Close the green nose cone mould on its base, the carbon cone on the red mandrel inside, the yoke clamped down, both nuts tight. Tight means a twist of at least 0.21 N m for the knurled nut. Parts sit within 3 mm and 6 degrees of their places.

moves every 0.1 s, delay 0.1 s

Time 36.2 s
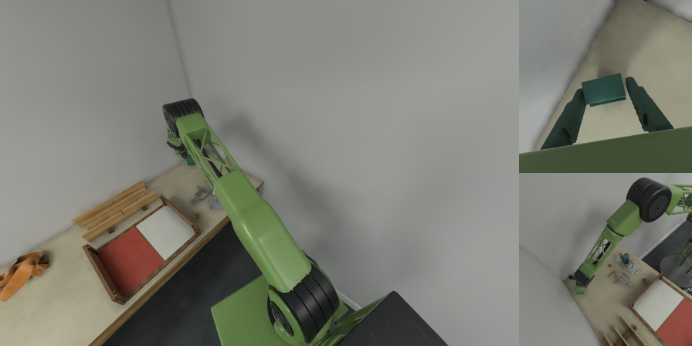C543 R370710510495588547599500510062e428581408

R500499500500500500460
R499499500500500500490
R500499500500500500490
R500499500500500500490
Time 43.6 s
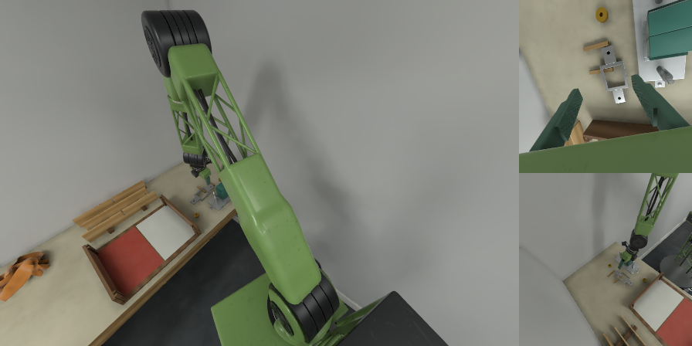C543 R414691433484595528579529446080e449524381

R484543501486497499500
R490544499486497497500
R496538499489498496500
R499527498492498496500
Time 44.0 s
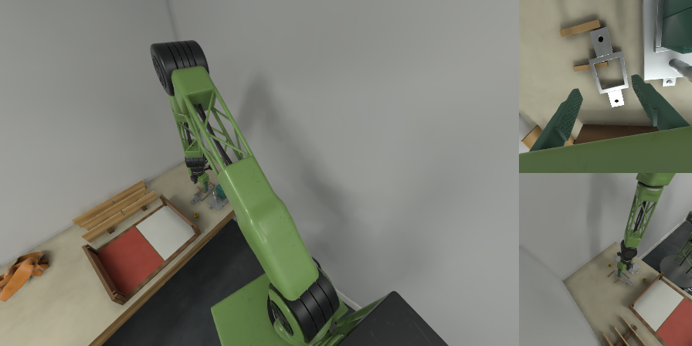C544 R410709432487599509582516445080e443539392

R500513498496499498500
hold
hold
hold
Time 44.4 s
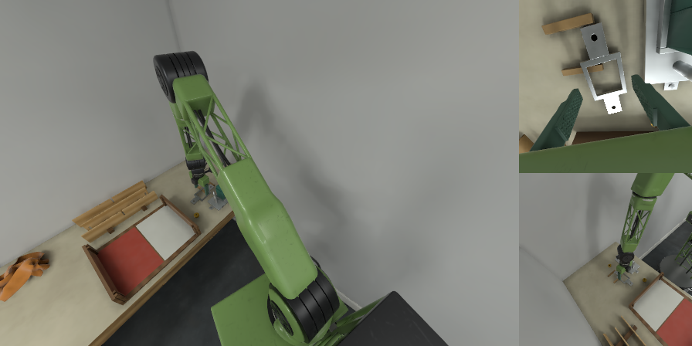C543 R409713432489599506582512445080e442542394

R500503501501500501500
R499507501502500502500
R499509500503500502500
R499509500503500502500
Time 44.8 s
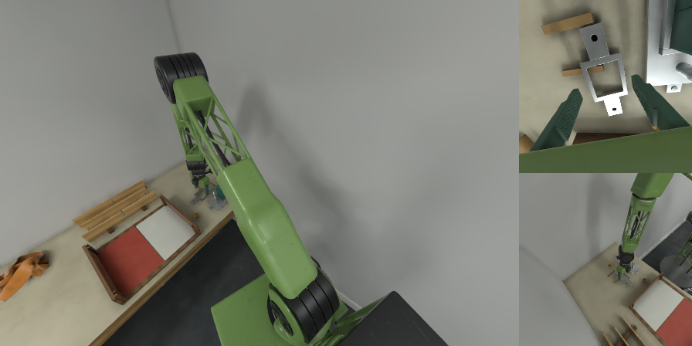C544 R409715432487599508582515445080e441544395

R500509501502500502500
R500512501
R499514501
R498513501
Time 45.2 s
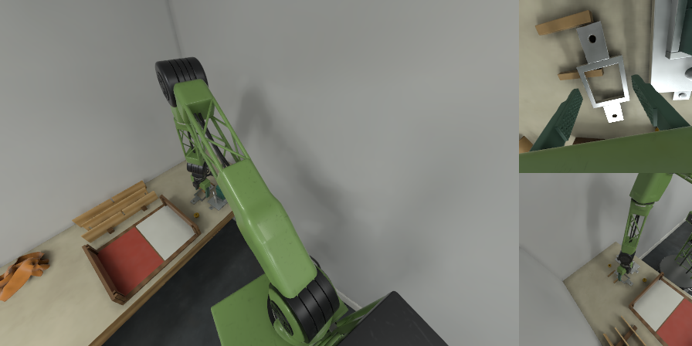C543 R409720432485598510582518445080e440548397

R499509501
hold
hold
hold
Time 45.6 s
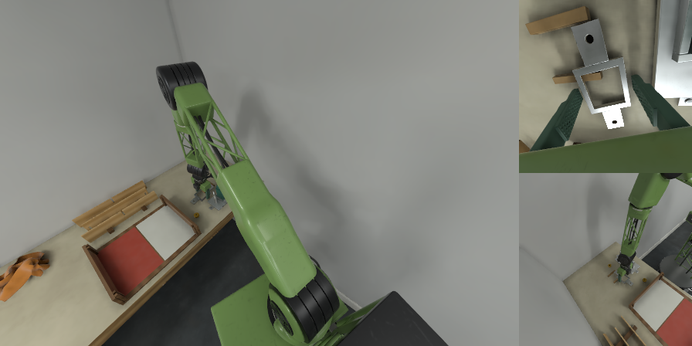C543 R409722432485598510582518445079e439550398

R499501501500500500460
R499501501500500500460
R499501501501500500460
R499500501501500500460
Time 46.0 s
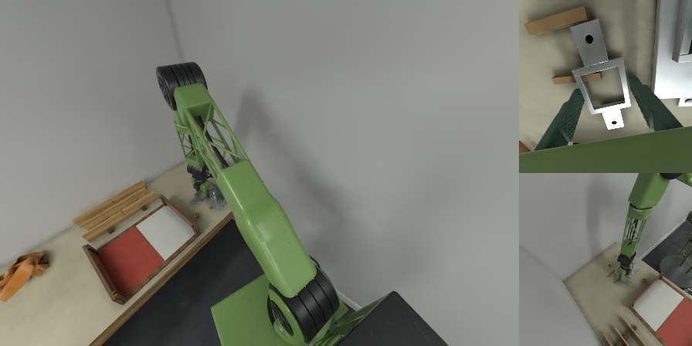C544 R409722432486598510582518445069e439550398

R499500501500500500490
R499500501500500500490
R499495501500500501490
R500482500
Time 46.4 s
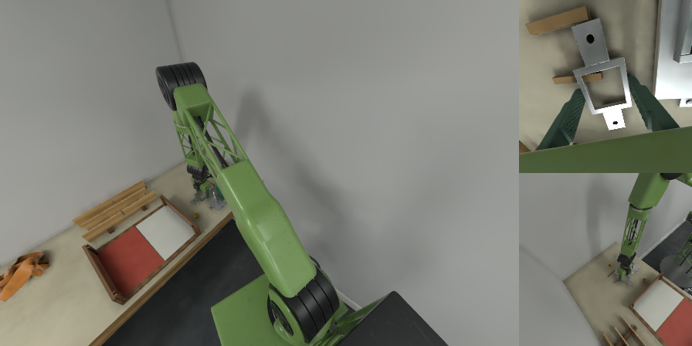C543 R409722432485598510582518445068e439550398

R501467500500500501500
R504453499500499502500
R510448498
R519448499499500500500
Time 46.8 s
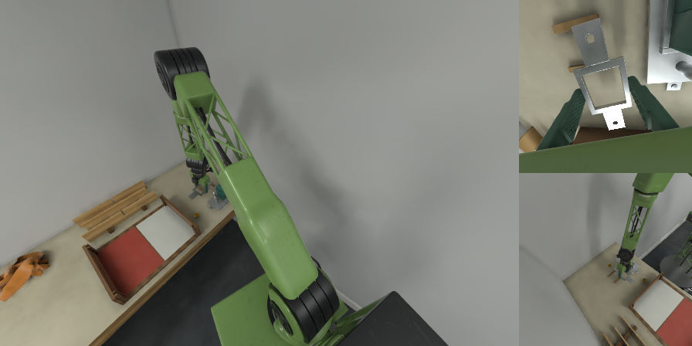C544 R411705432483598510582520446068e446535391

R529455498498502498500
R541467497496503496500
R550478496496504494500
R555489496495504492500
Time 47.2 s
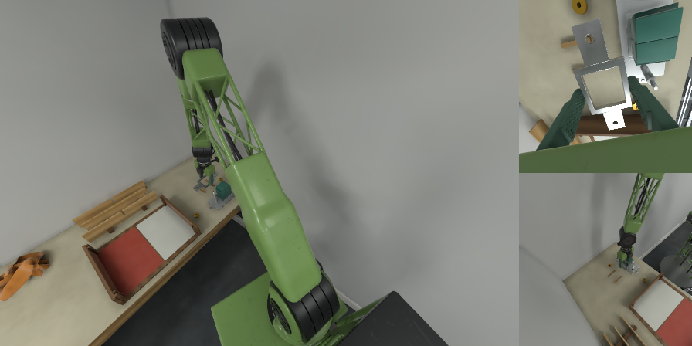C543 R427690431488599506581513442068e459522386

R552499495495504491500
R539509497496503492500
R523515498497502494500
R510511499
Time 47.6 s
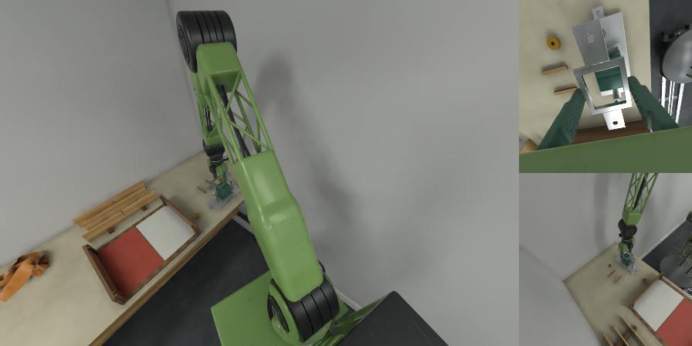C543 R443692430499600501579501438068e465522390

hold
hold
hold
hold
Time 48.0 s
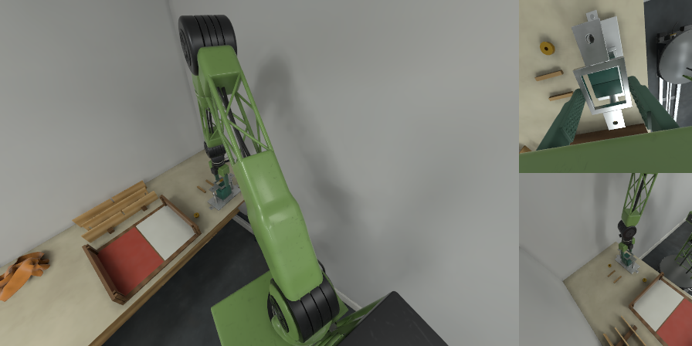C544 R444693430500600500579500438068e465523391

R500503499
R500507499499500499500
R500509500
R500508500
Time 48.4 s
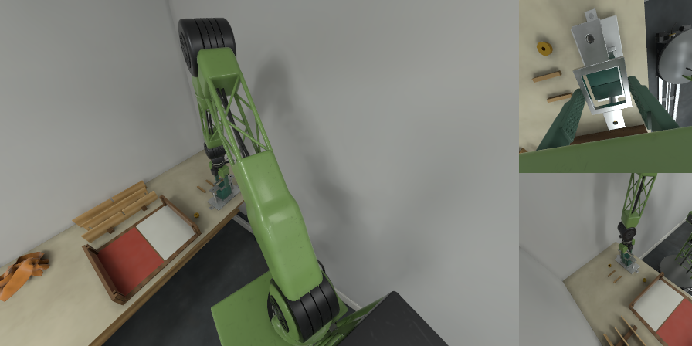C544 R444696429501600499579499438068e464525392

R500506500
R500506500
R500507500
R500508500
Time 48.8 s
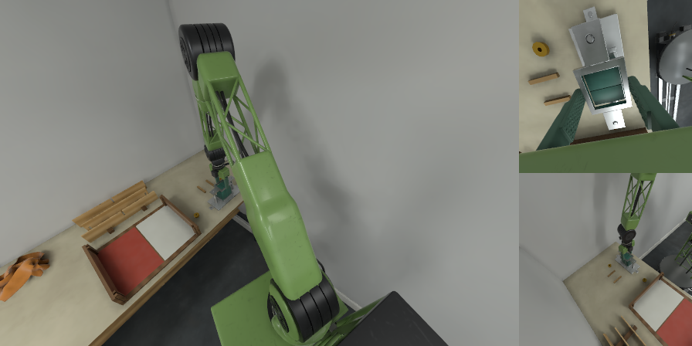C543 R444699429501600499579499438068e463528394

R500507500
R500506500
R500503499
R500501500
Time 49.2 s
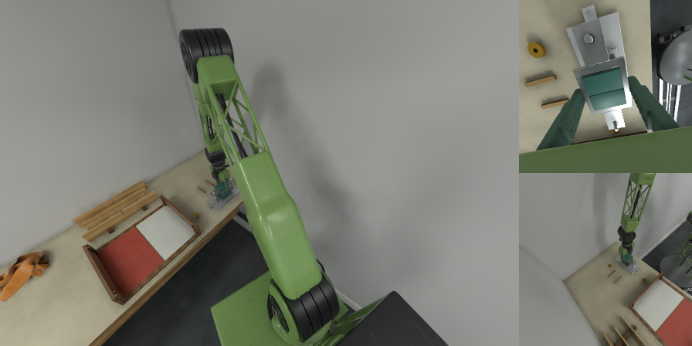C543 R444702429501600499579499438068e462530396

R500501500
hold
R500499500500500500500
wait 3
R500500500500500500514
R500500500500500500509
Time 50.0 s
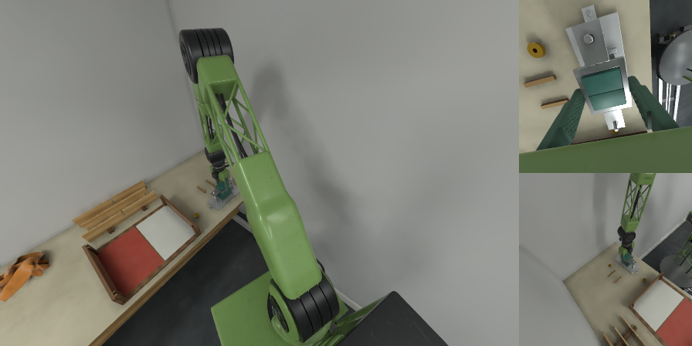C543 R444702429501600499579499438068e462530396

hold
hold
R500499500
R500491500501497501500
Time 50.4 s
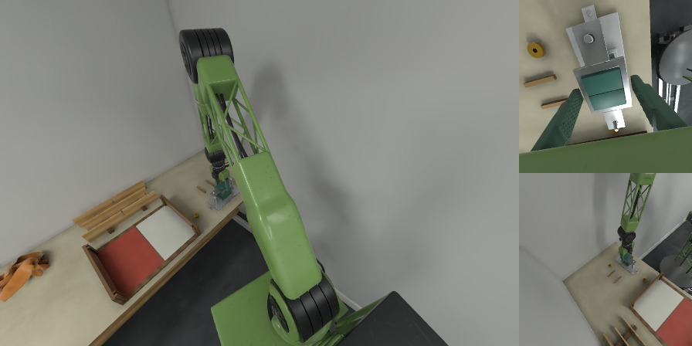C543 R444702429501600499579499438077e462529396

R500479501501492501500
R499474505501483501500
R496478511502474501500
R493485518503470501500
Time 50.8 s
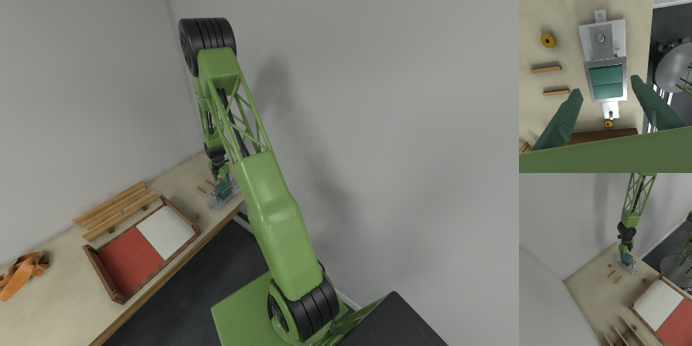C543 R443692432499600502591501459077e465523391

R492490522503468500500
R491495525503468500500
R491500525502468500469
R492502526502469499500
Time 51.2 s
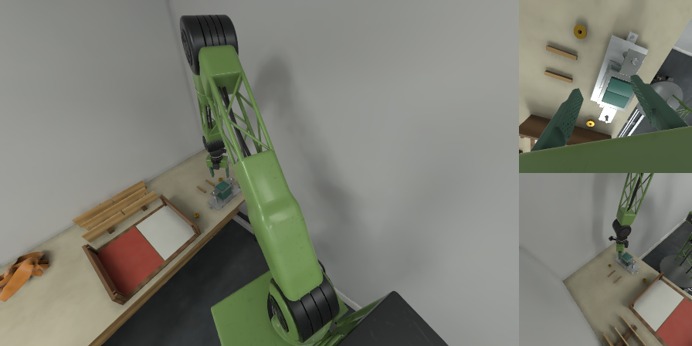C543 R440690442498600505600502505077e466524392

R491504526503469499500
R491506524503468499500
R492508523502468499500
R492511523501468498500
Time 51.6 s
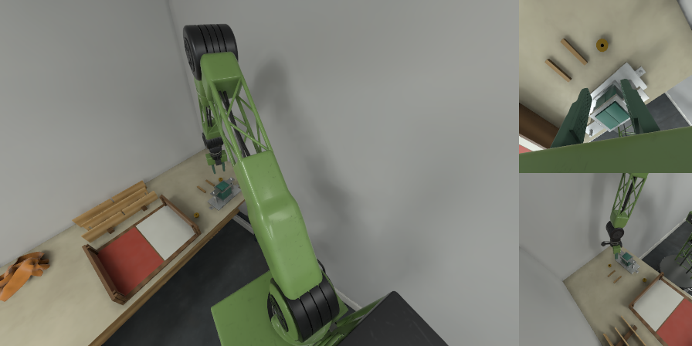C543 R436692453497600507586500550046e465529397

R493514522501468498500
R494516519501469498500
R495519516501469498500
R495522513500468498500
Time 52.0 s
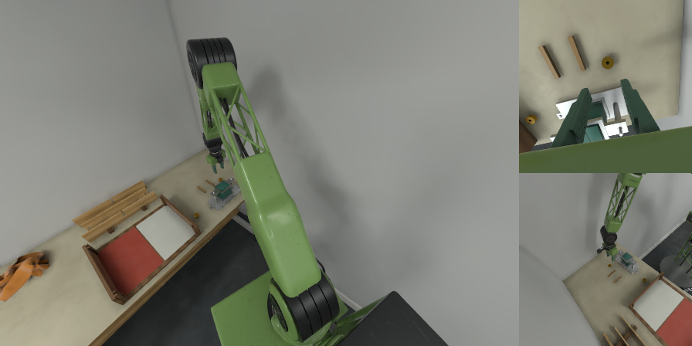C543 R433699461497600506554497584046e463537403

R497524510499468497500
R498524507499469497500
R499525504498469498500
R499523502498471498500
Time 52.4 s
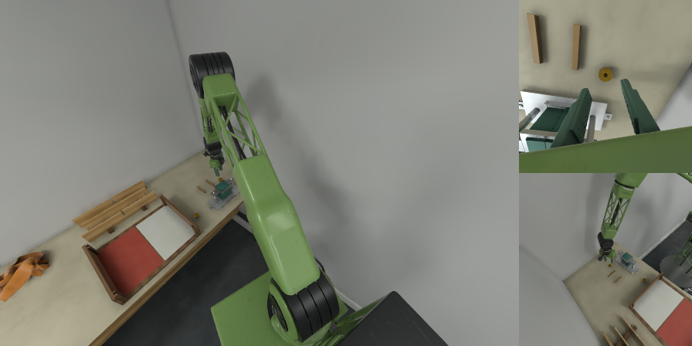C543 R432709464499600502509498600046e460547409

R500521501498475498500
R500512500498484499500
R501505500499494500500
hold
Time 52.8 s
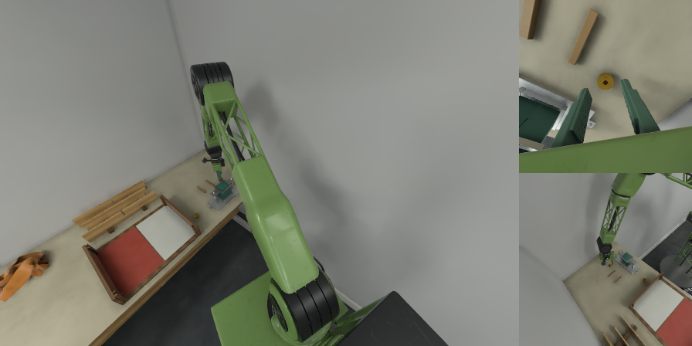C544 R432715464500600500484500599046e459552412

hold
R499509500500500500500
R499518500500500500493
R499521500
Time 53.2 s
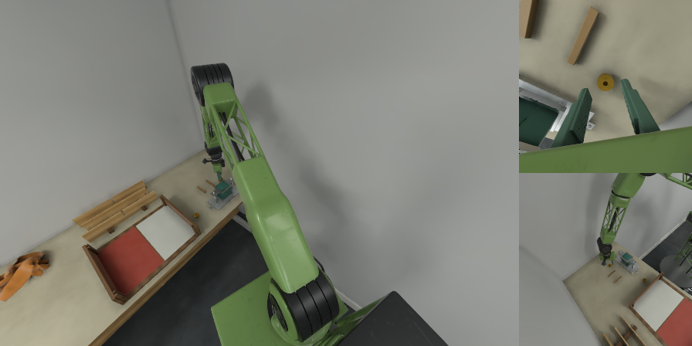C543 R432719464500600500485500599045e458555413

R500516500
R500511500
R500509500500500500460
R500506500
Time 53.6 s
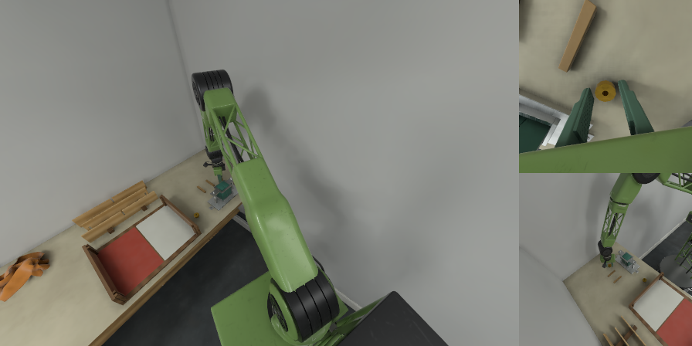C543 R432725464500600500485500599032e457560415

hold
hold
R500499500500499500500
R500489500501495500500
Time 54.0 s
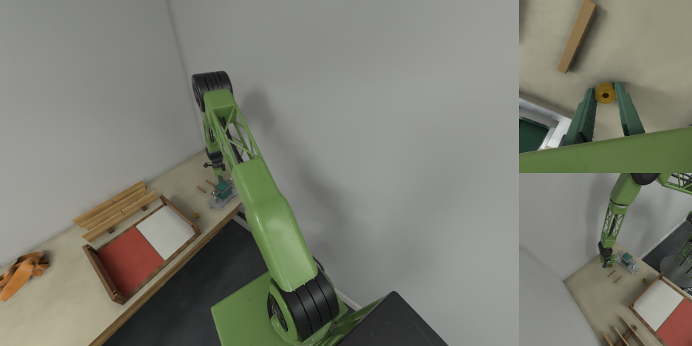C543 R432725464500600500484500599029e457560416

R500478500501490501500
R501469498502481501500
R503466498503474501500
R505465495503470500500
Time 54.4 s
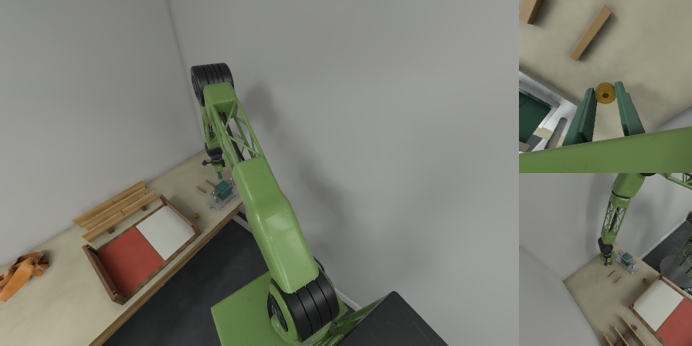C544 R433713464499600503459497591029e460550411

R508465492502469500500
R512468489502469499500
R515471485501470499500
R518474482500470498500
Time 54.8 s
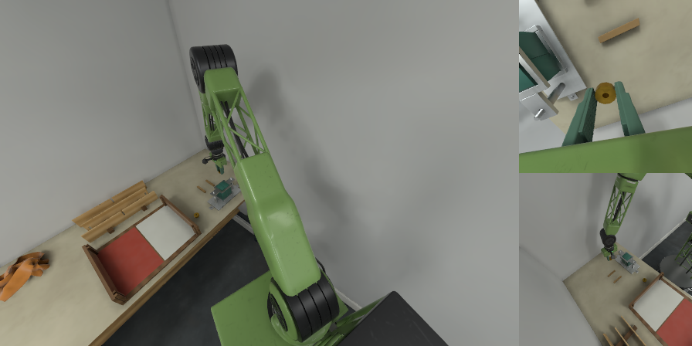C543 R438700459497600505423495563029e465537404

R521477479500469498500
R523481476499469498500
R524484475499469498500
R525487475498470498500
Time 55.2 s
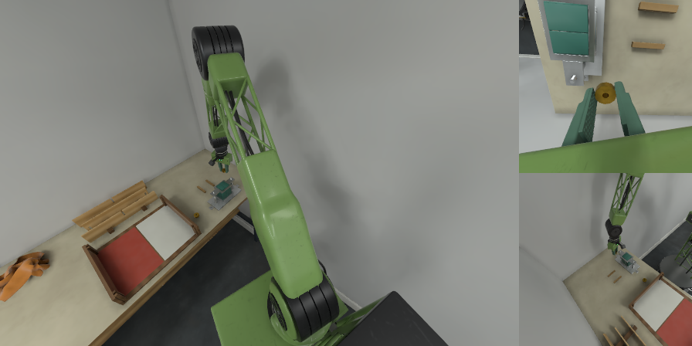C543 R447691449498600504402497522029e471526397

R525491475498471498500
R519501481497477498500
R511510488497484498500
R504509496498492499500
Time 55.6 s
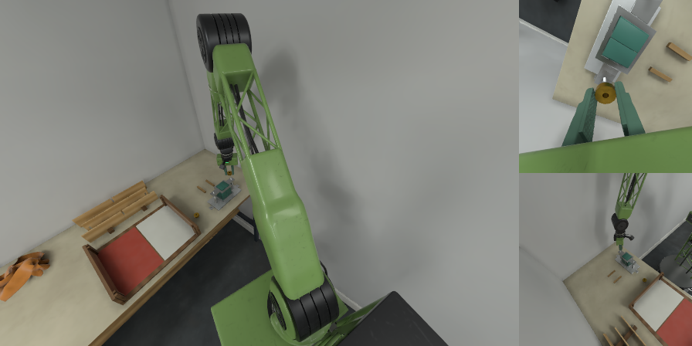C543 R455691441500600500401500488029e475523396

R501503499500497500500
hold
hold
R500500500
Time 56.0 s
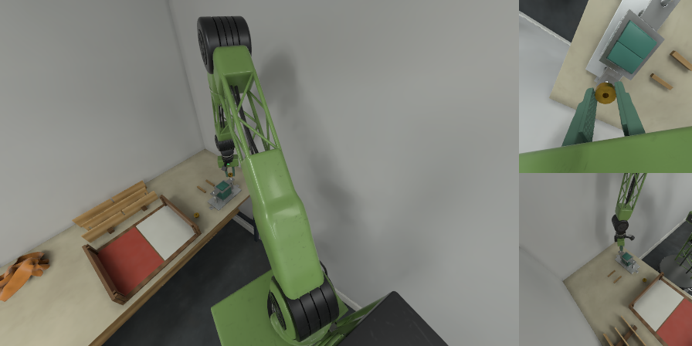C544 R455692441500600500401500485029e475524396

hold
R500503502
R499508505
R499511506
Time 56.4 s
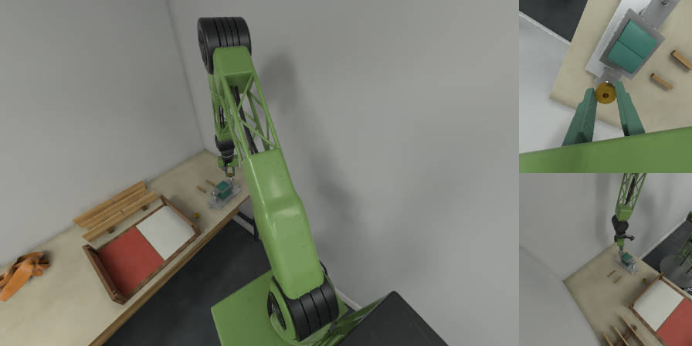C543 R455693442500600500401500485029e475524397

R499510505
R500508502
R500507501
R500507500
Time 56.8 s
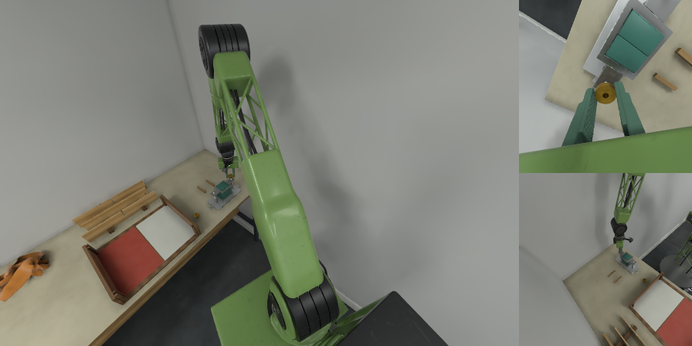C543 R455697443500600500401500485029e474528400

R500507500
R500505500
hold
hold
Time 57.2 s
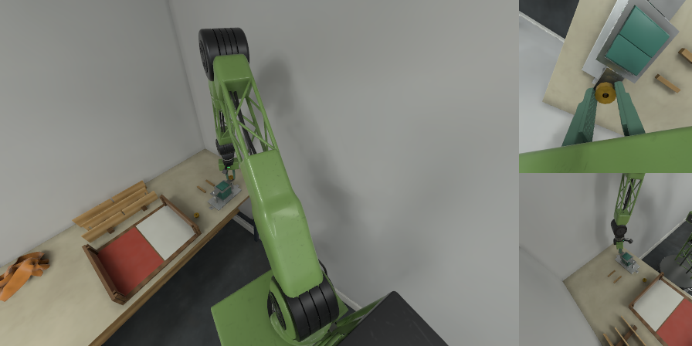C543 R455699443500600500401500485029e473530401

R500500500500517500500
R500500500500534500500
R500500500500540500500
R500500500500540500500
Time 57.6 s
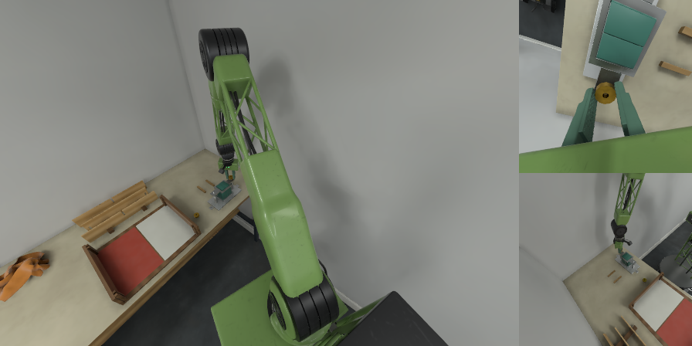C543 R455699443500600500401500517029e473530401

R500500500500540500500
R500500500500540500500
R500500500500541500500
R500500500500541500500
